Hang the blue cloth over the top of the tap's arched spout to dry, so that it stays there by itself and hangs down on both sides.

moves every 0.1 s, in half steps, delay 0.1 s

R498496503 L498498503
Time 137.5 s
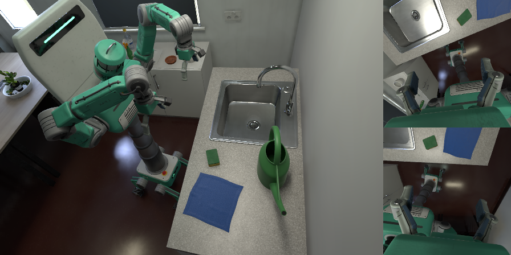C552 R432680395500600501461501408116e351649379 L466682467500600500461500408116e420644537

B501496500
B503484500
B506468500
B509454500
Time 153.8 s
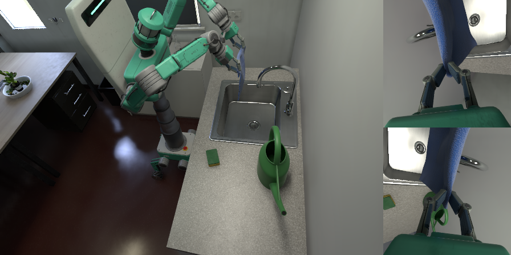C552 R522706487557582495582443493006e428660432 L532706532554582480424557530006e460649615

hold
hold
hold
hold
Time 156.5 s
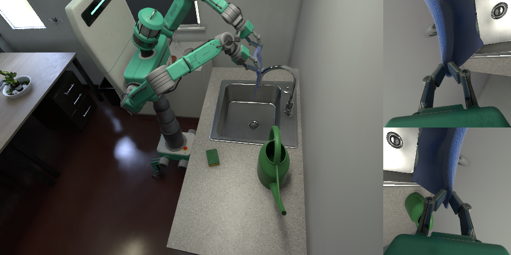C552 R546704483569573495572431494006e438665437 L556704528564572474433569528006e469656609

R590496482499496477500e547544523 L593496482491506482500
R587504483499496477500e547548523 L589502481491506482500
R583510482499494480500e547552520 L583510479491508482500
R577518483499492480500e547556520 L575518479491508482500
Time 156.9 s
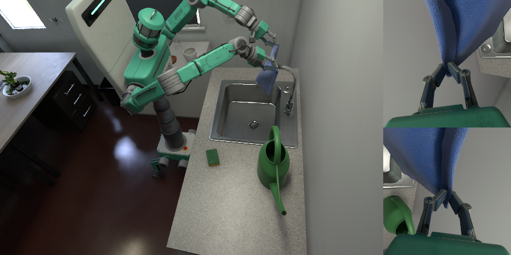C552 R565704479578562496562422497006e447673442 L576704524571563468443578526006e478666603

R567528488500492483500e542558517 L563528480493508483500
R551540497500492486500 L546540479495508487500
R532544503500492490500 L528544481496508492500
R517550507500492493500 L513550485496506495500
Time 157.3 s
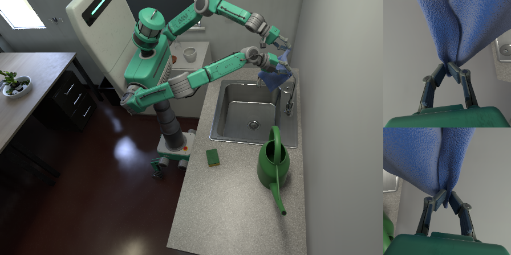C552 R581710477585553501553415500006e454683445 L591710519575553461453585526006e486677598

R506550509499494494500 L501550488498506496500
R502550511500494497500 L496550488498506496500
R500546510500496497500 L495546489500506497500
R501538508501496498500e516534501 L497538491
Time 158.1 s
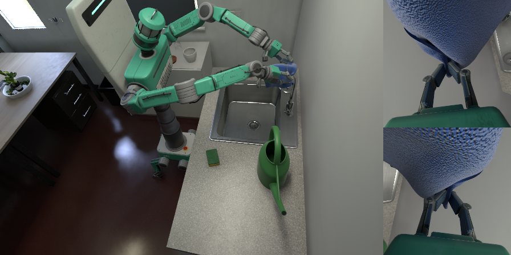C552 R585727479586550507550413503006e458691445 L593727515574550455458587527006e489684595

hold
hold
hold
L493498500
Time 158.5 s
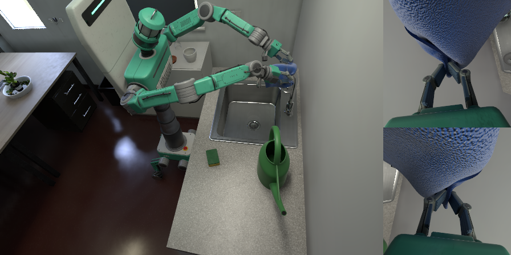C552 R585727479586550507550413503006e458691444 L593727515574550454458587526006e489684595

hold
hold
hold
hold
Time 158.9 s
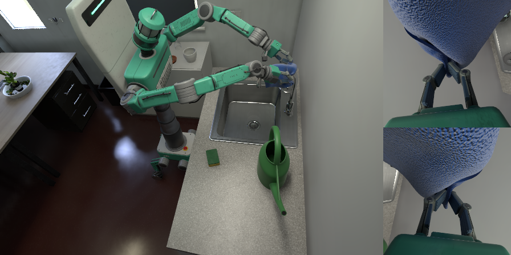C552 R585727479586550507550413503006e458691445 L593727515574550454458587526006e489683595

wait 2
R496498502501500498524 L494498501503500500524
hold
R494496501500500500500 L494496501
L496496502498500499500
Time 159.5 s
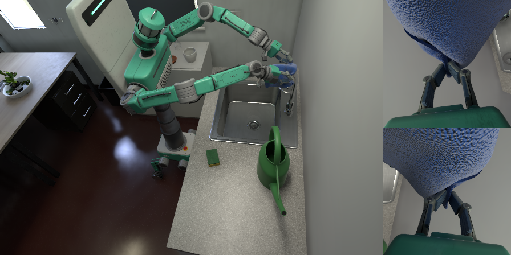C552 R585727479586550507550413503006e458691445 L593727515574550455458586527006e489683595

hold
R494496498 L494496505501500498500
R488492482 L495490521502500501500e511514520
R477488462500500503500 L496486541
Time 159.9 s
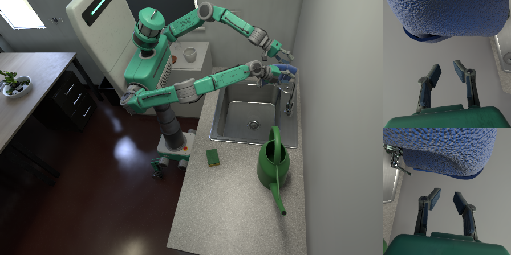C552 R585727479586550507550413503030e458691444 L593727515574550455458587527030e489683595

R466482447499500504500 L495482563500500503500
R455480442499500504515 L487478574502500504515
R434476447498500506500e460478438 L466474576504500505500
R417476462499500509536e450472439 L441474571504500508536
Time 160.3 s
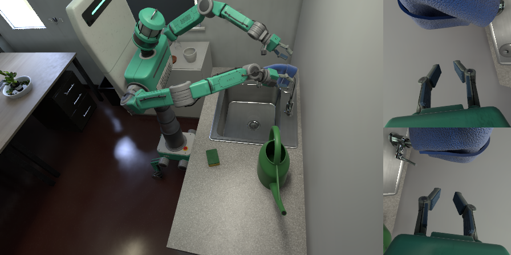C552 R579724469585552507552415503030e453687435 L593724527573552455456585528030e489680606

R399472484499500512500e444462447 L417474559506500509500
R391474499498500513540e442460457 L402474549506500512540
R387474509498500513532e440460463 L395474542506500512532
R387478512498500513533e441464466 L394478541506500512533
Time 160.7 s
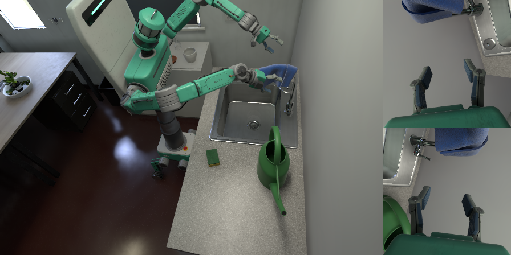C552 R560719464581558506558418504074e440678423 L578719540570558457451582531074e480668620

R390478514499500512500e443468470 L397478540508500510500
R398480514499500512511e449474475 L403480537508500510512
R420484510499500512500 L423484530506500509500
R444486507 L446488518504500508500e481494528
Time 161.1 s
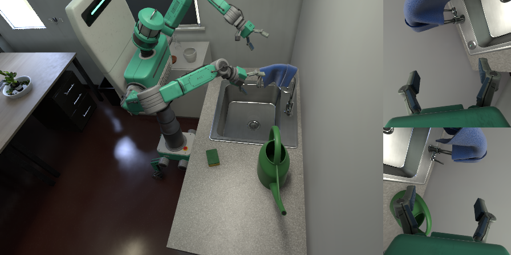C552 R537715466577564506564423505116e426670416 L557715548566564460446577534116e467657632

R472494505499500504500 L473496511
hold
hold
hold
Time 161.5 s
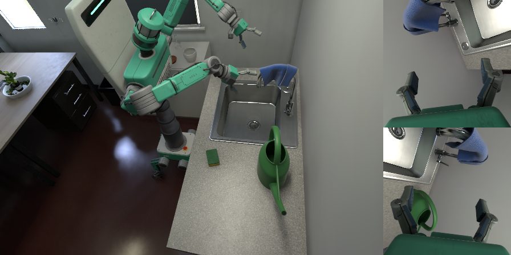C552 R530714467575566505566425505116e422669414 L550714551563567461443574536116e463656636

hold
hold
L497494500
hold
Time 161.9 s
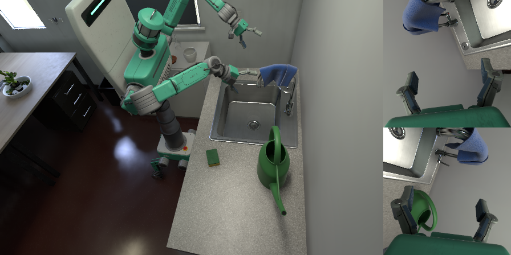C552 R530714467574567505566425505116e422669414 L550714551563567461443574536116e463656636

hold
hold
hold
hold
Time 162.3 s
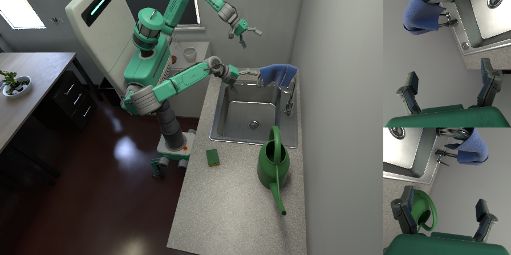C552 R530714467574567505566425505116e422669414 L550714550563567461443574536116e464656636

hold
hold
hold
hold
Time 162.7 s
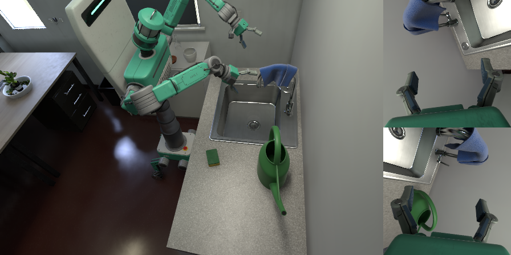C552 R530714467574567505566425505116e422669414 L550714550563567461443574536116e464656636

L497496500
hold
hold
hold
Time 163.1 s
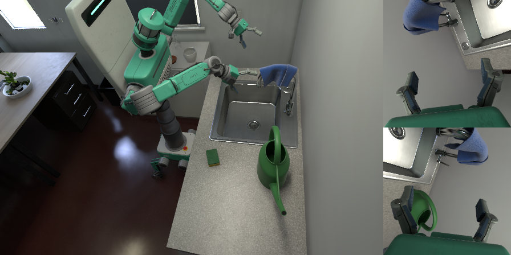C552 R530714467574567505566425505116e422669414 L550714550563567461443574536116e464656636

done
